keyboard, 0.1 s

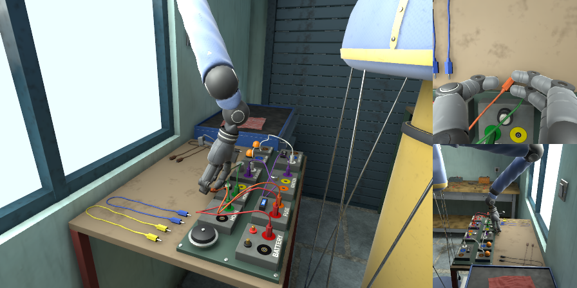R -19 430 722, -29 96 3, 43 10 90, 21, tips 0 -22 159, 15 21 160, -15 21 160. Base. Camera 453, 0 36 93, 100 -1 0

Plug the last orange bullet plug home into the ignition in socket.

> d1 f1 x1
